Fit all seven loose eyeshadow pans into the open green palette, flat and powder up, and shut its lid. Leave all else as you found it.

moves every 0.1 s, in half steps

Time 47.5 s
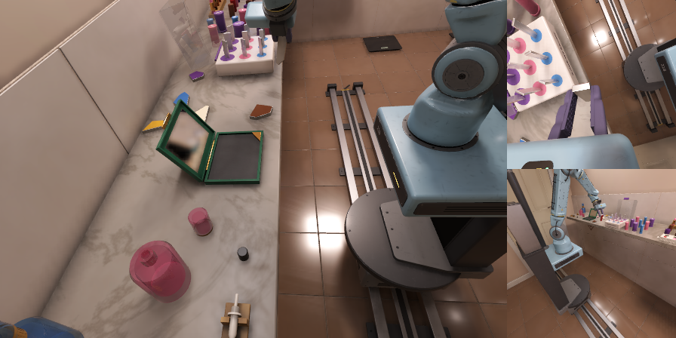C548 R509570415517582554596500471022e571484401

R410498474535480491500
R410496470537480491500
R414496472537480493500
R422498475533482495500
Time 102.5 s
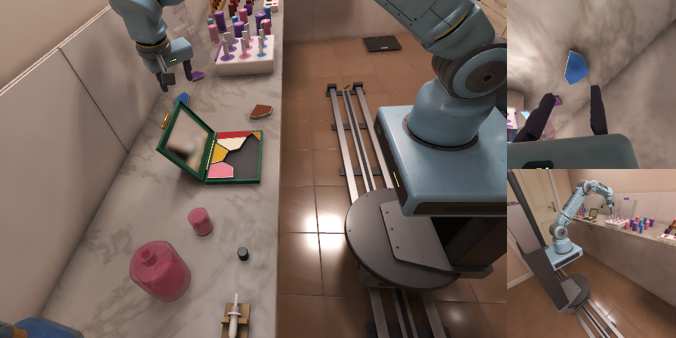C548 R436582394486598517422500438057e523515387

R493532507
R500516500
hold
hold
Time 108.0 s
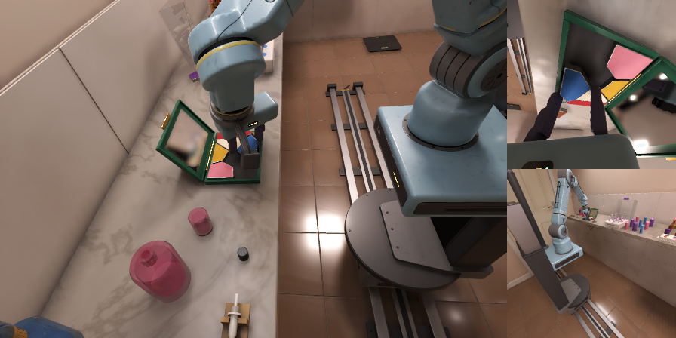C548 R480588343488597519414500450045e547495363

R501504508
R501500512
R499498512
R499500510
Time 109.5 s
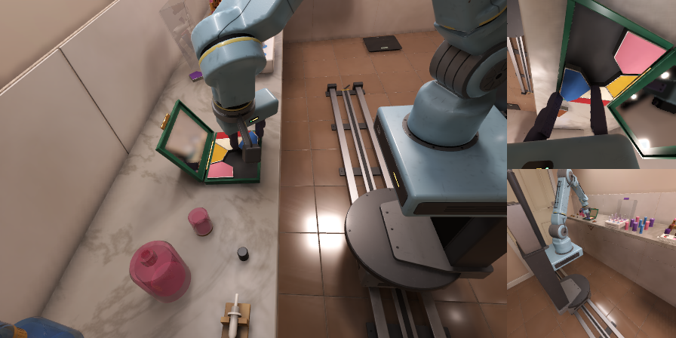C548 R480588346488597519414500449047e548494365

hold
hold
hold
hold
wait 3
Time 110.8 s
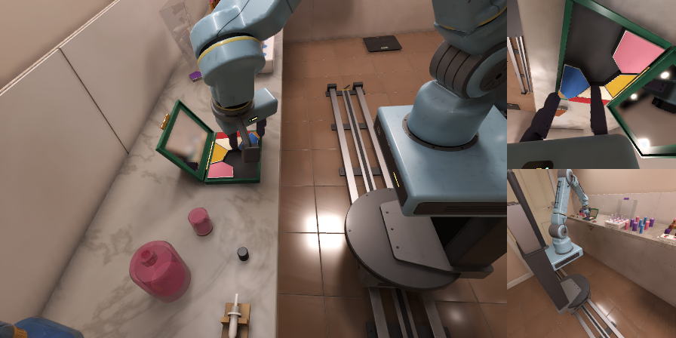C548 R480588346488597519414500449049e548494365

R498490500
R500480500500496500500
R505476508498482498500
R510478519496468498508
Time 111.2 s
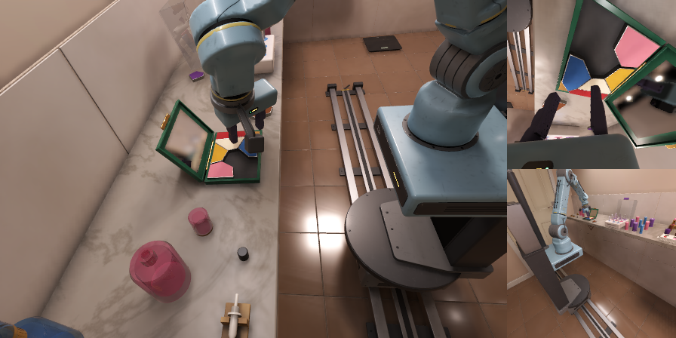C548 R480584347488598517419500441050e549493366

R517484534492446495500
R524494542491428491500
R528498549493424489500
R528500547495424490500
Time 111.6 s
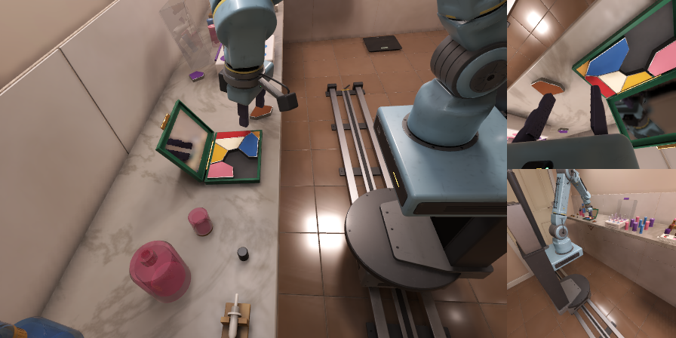C548 R486582357488599505459500409057e555489377

R528500547495422488500
R528500549497422488500
R528502547499426488500
R525506540501436490500
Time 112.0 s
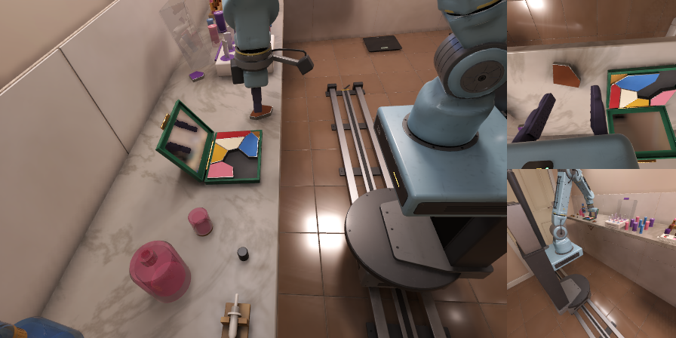C548 R492583367497600499514499401057e558487387

R517514532503452492500
R510518519502472496500
R505516507500486498500
R502508502
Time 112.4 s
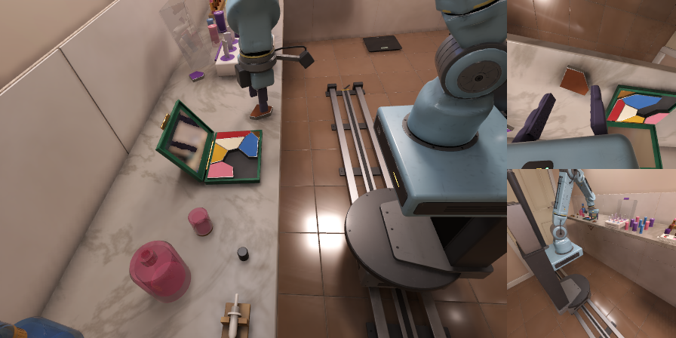C548 R494586370500600499534499406057e557488391

hold
hold
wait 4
R500506502
R498512504
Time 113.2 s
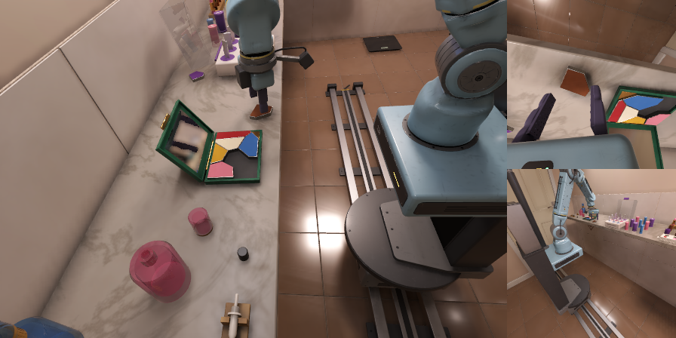C548 R494587371500600499533499406057e556488391

R497518506500498500500
R497520506
R498518504
R498514500
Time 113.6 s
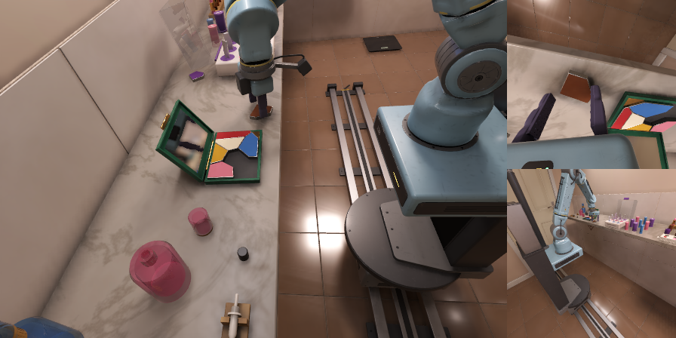C548 R493591372500600499534499406057e554490392

hold
R500502500
R500500500500500500486
hold
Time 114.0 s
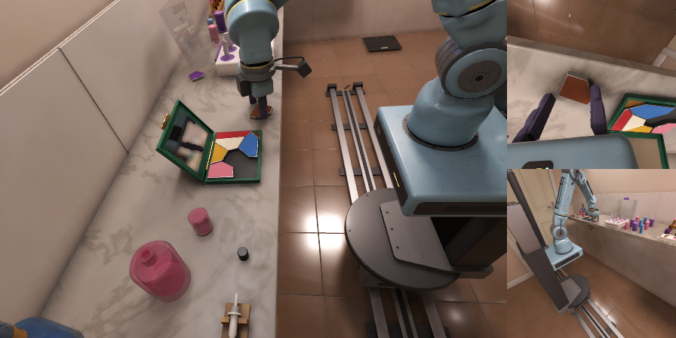C548 R493591372500600499534499406055e553490391

hold
hold
R500500500500500500495
hold
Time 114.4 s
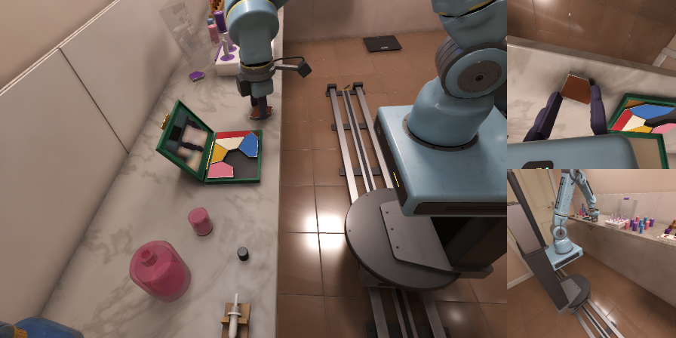C548 R493591372500600499534499406046e553490391

hold
R500490500
R500476500500502500500
R498460496500510500500
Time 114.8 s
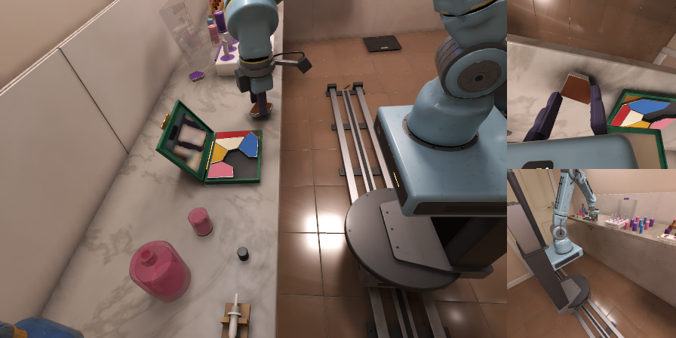C548 R493588371500600499533499406046e555489391

R497452492500520500500
R495462484500538500500
R492478475500558500500
R489494467500572498500
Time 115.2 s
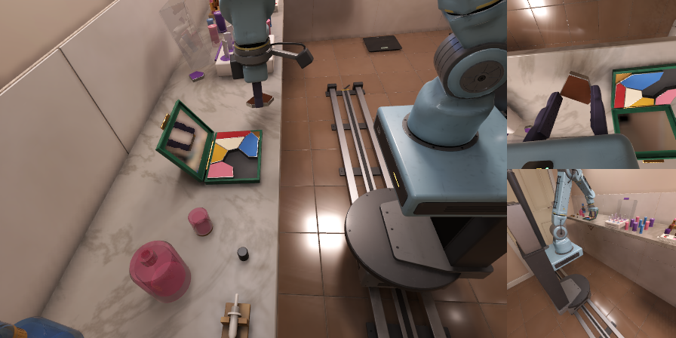C548 R492581367500600499499499400046e558487388

R489500463500582498500
R487502463500586500500
R487500463500586500500
R487500463500586500500e488506475
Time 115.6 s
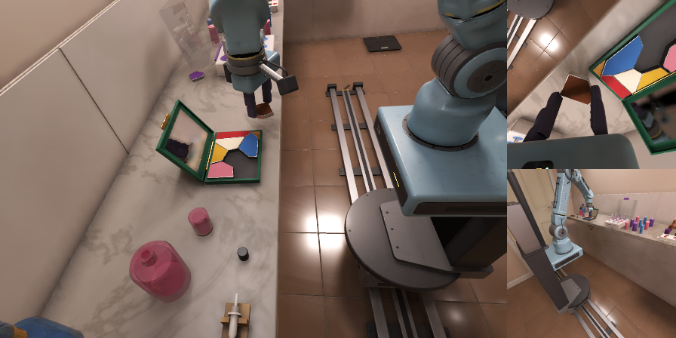C548 R489581359500600500439500421046e556488381

R489500461500586500500e488508475
R489502463500586500500
R489502463498586500500
R487500463498588500500
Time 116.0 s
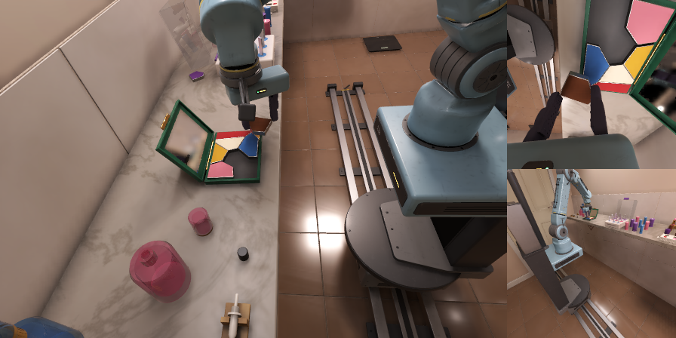C548 R487581351499600500403499475046e553490374

R489500463500586500500
R487500463500586500500
R489500463500584500500
R489500465500584500500
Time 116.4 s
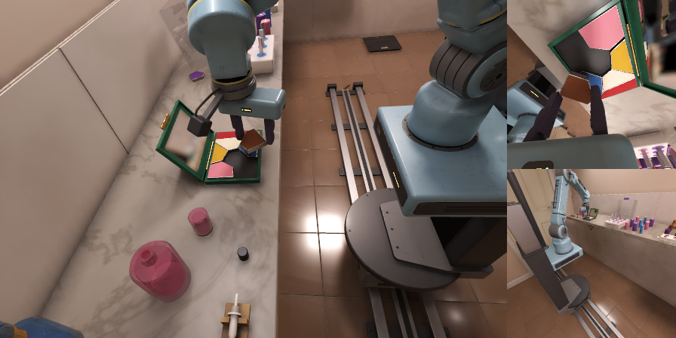C548 R484581342500600500408499539046e552492366

R489502465500580500500
R491512471500566500500
R494518479500548500500e487510483
R497520490500530500500
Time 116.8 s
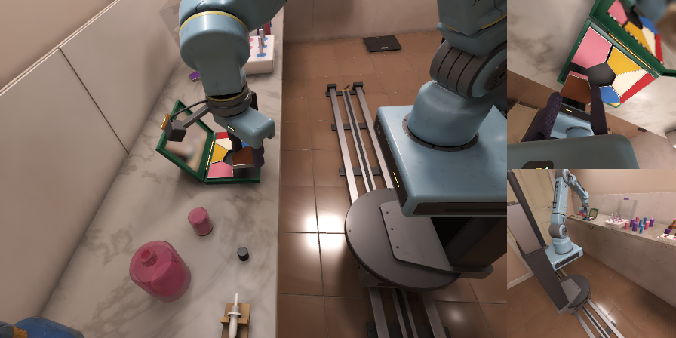C548 R482584337500600501434500575046e550494360

R498518496500514500500
R500512498
hold
hold
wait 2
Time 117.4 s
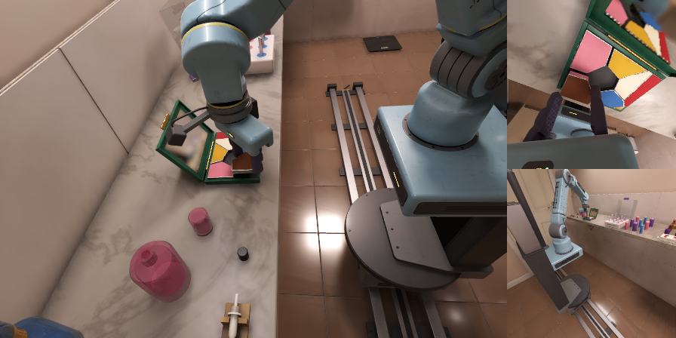C548 R482586336500600501437499577046e549495359

R500500500500502500500
hold
hold
R500502498
R502504496500502500500
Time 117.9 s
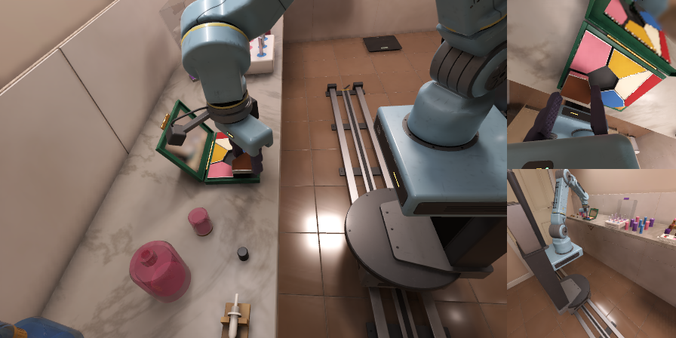C548 R482586336500600501437499578046e549495359

hold
hold
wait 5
R500502500
R500506500
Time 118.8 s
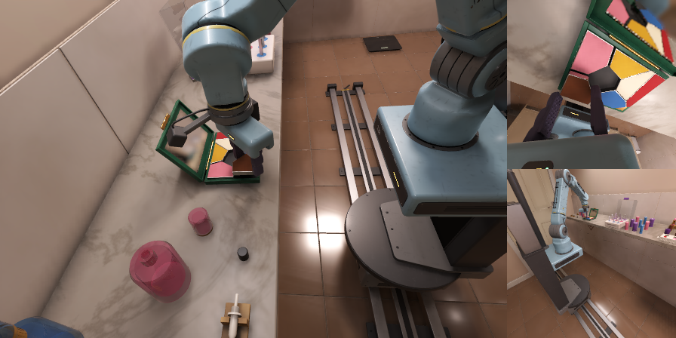C548 R483586336500600501438499578046e549495359

R500508500
R500508500
R500508500
R500508500
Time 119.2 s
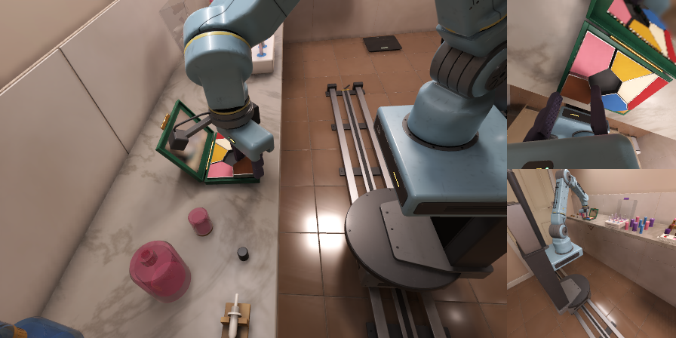C548 R483588336500600501438499578046e548496358

R500506502
hold
R502500504
hold
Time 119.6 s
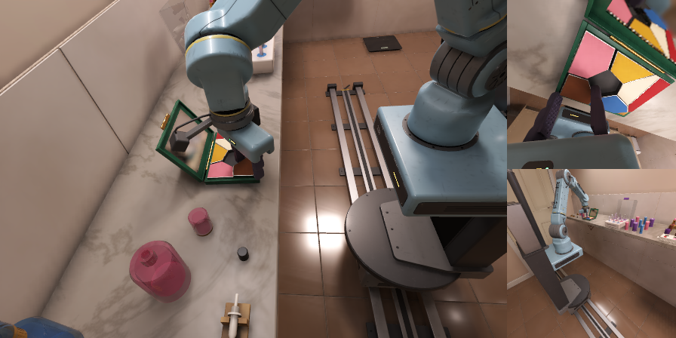C548 R483589336500600501438499578046e548496358

R500500498
R500500496
R501500494
hold
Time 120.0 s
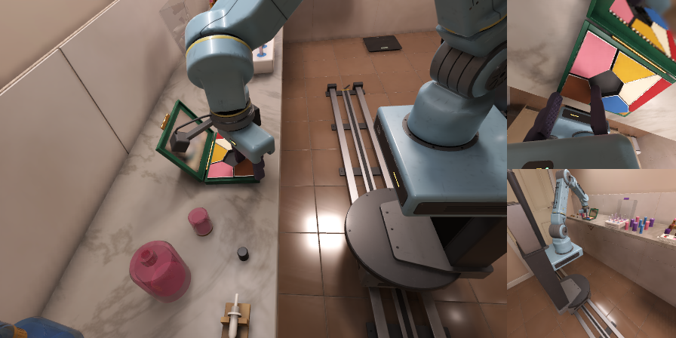C548 R483589336500600501438499578046e548496358

hold
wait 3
R500500498498500500510
R500500498498500500504
R500500500500500500500
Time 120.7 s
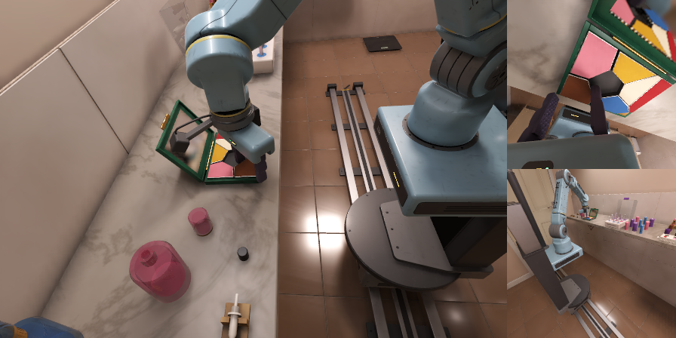C548 R483589336500600500438500578050e548496358

hold
hold
hold
R500488500
R498474504
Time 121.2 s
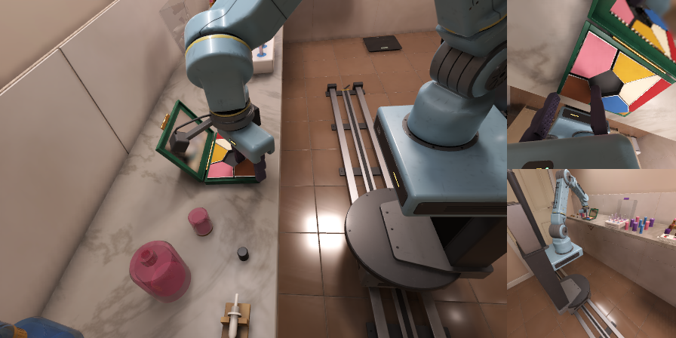C548 R483588336500600500438500578050e548496358

R492462517
R483460537500500500464
R472472562
R463490583
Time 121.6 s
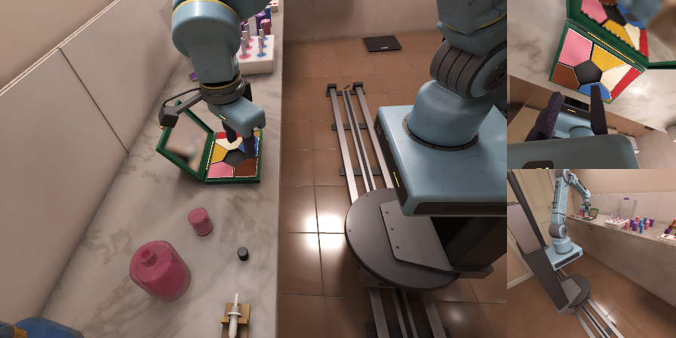C548 R479580343500600500438500578039e549494362

R455500598
R450500606502498498500
R450500612505490494500
R452502612509482491500
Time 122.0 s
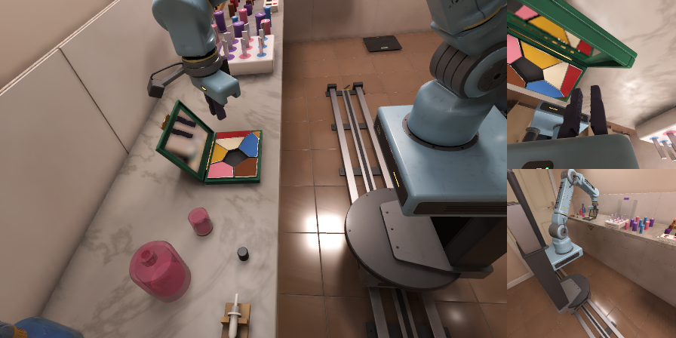C548 R469580366502600502435500576014e542497371

R454502616517470485500
R454500616524458480500
R454500616530450479500
R451500618534444479500e446554523
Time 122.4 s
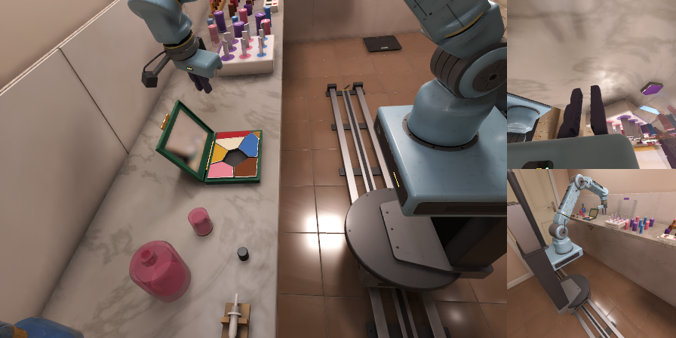C548 R458580392512597520416499554014e529507377

R454500608536444483500
R457500601537446487500
R465508573533456491500
R476520546524468496500
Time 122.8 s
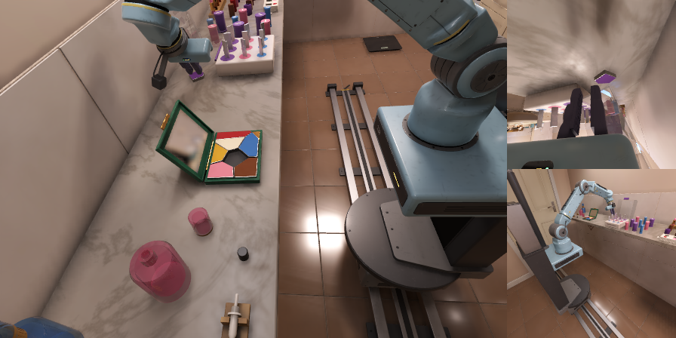C548 R450580411510588546402500521014e522515380

R488526523516478499500
R495522506508490501500
R498514498
hold
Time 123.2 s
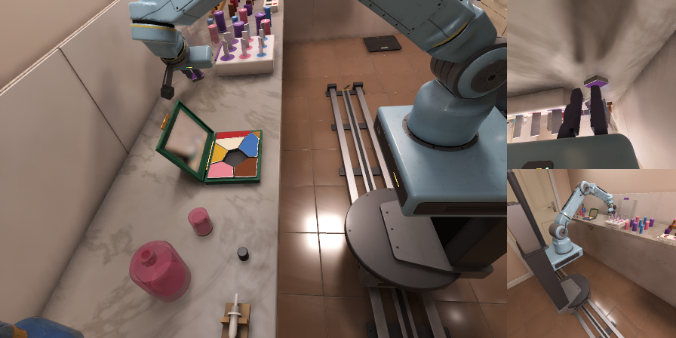C548 R447585416505583556400500508014e521517379

R502500500500498500500
hold
R500500498500500500500
hold
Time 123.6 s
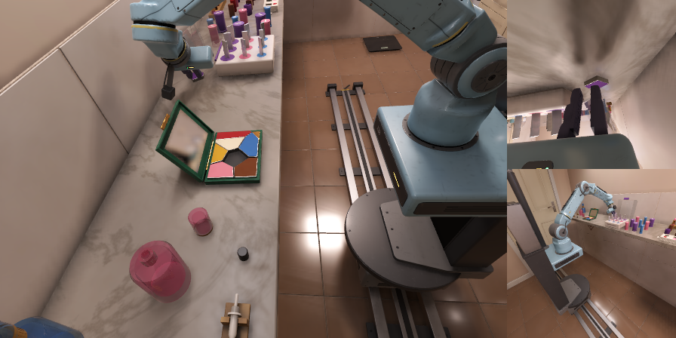C548 R448585416504583556400500508014e521517378

hold
hold
R500504518
R499508534
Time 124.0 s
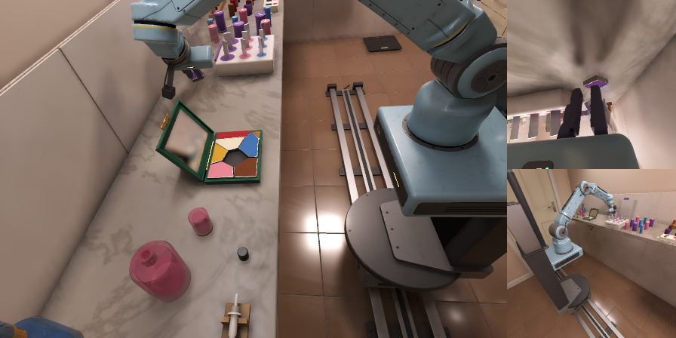C548 R448586418504583556400500508014e521517379

R501512536
R502512524
R501508510
R500504504
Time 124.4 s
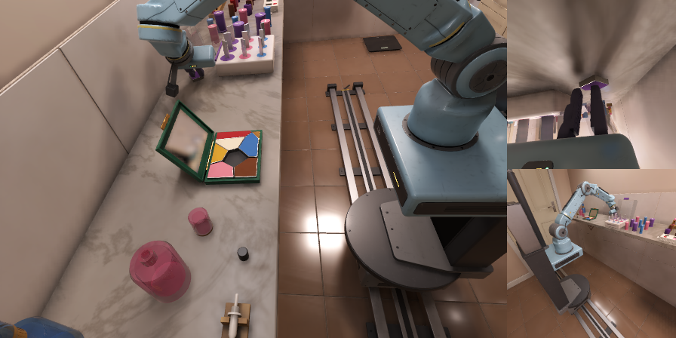C548 R448588422504583556400500508014e520518382

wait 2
R500502502
R500506504
R502508504
R502508504
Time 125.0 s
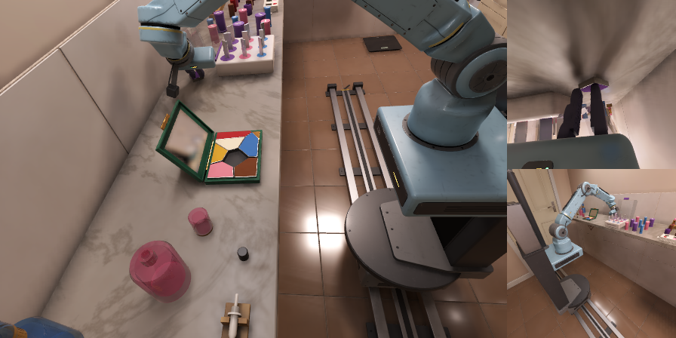C548 R448588423504583556400500508014e520518382

R500500500
hold
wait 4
R500500498
R500502496
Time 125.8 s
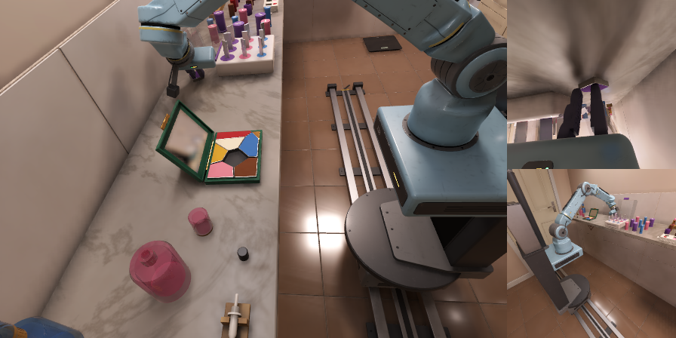C548 R448588423504583556400500508014e520518382

R503502490
R505502484
R506504476
R506504474
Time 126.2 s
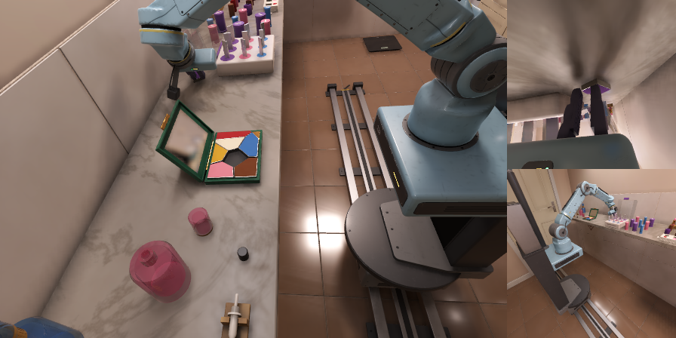C548 R449589420504583556400500508014e521517380

R508502473
R508500475
R508500475
R508502475
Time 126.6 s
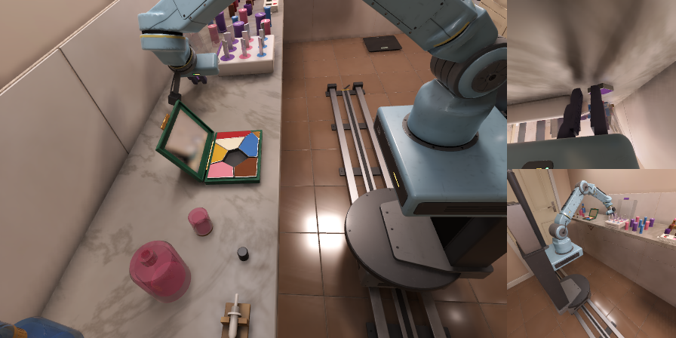C548 R451589414504583556400500508014e522516377

R508502475
R508502475
R508502475
R508502475
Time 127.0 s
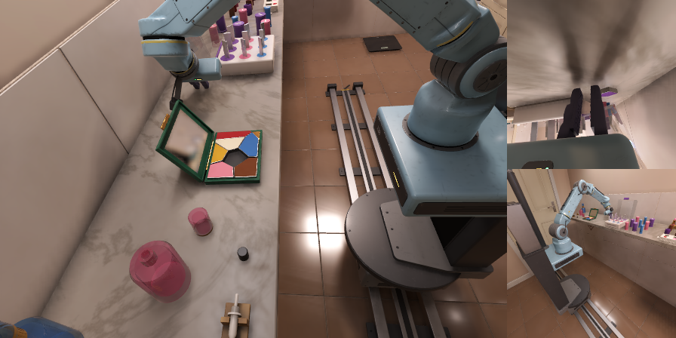C548 R452590409504583556400500508014e523514374

R508502479
R506502482
R503500490
R500502496
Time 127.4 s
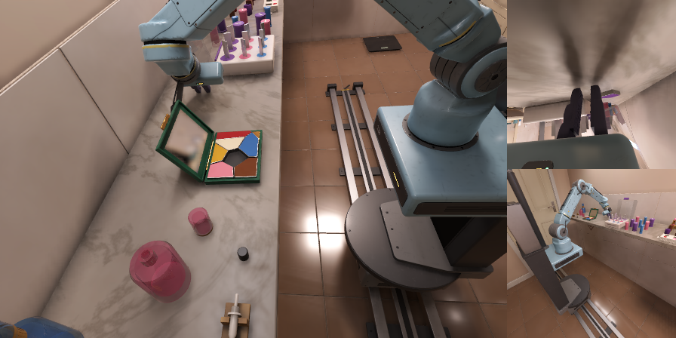C548 R454590405504583556400500508014e524513372

hold
R500502500
R500502500
hold
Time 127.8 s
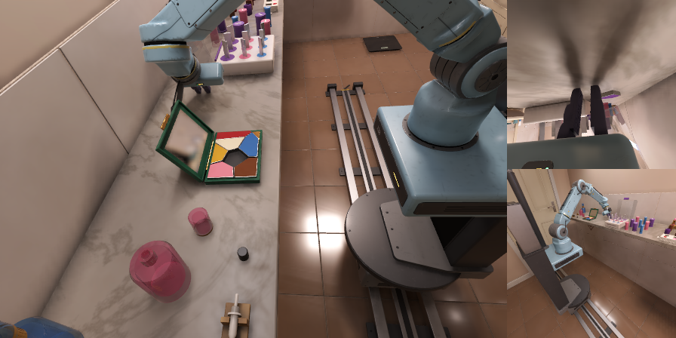C548 R454590405504583556400500508014e524514372

hold
R500498502
R497488508
R492478517
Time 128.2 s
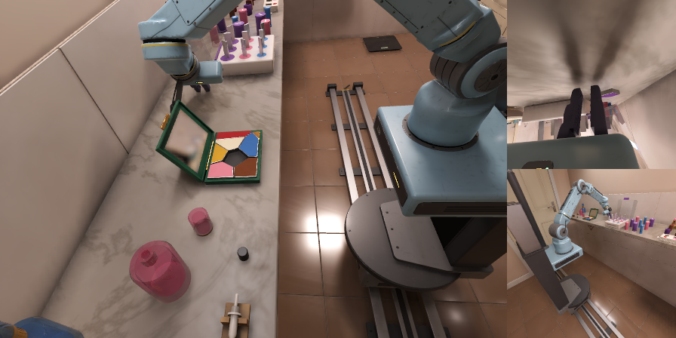C548 R453589406504583556400500508014e524514372

R487476533
R482480547
R482486549
R484494541
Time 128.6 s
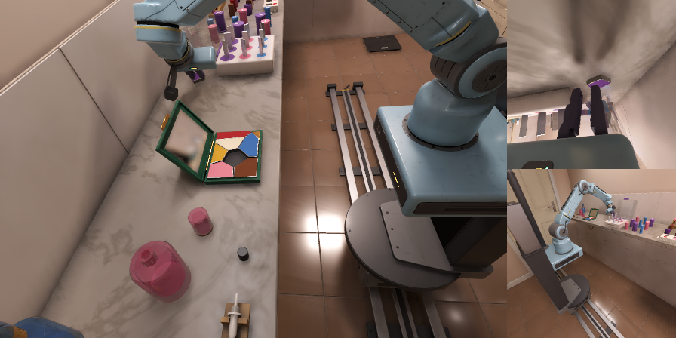C548 R450585415504583555400500508014e523515377

R492498523
hold
hold
hold
hold
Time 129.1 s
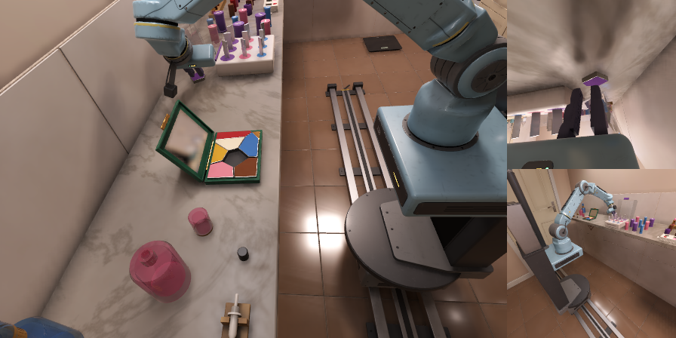C548 R449585417504583556400500508014e522516378

R499506512
R498510522
R498514524
R500512518
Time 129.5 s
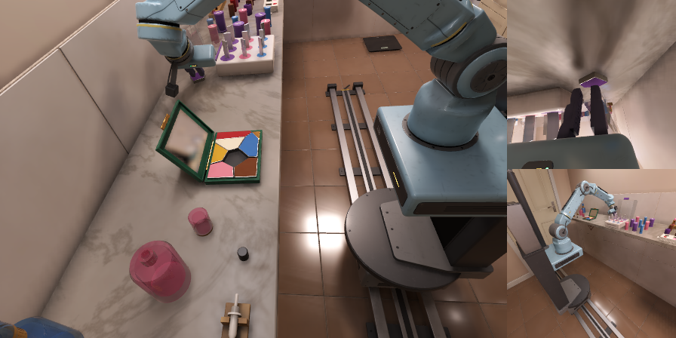C548 R449587421504583556400500508014e521517380

R501510512
hold
hold
hold
hold
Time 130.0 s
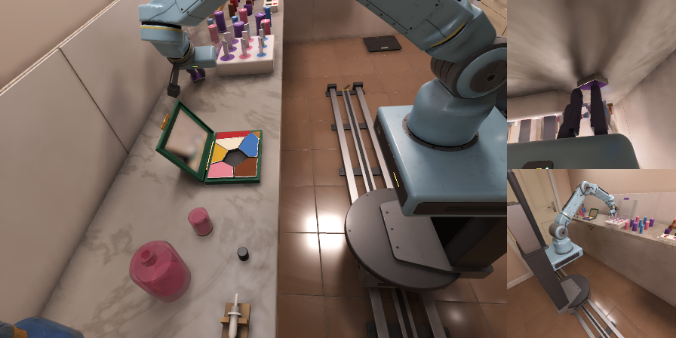C548 R449588422504583556400500508014e521517381

R500504502
R500506504
R501508506
R501508506
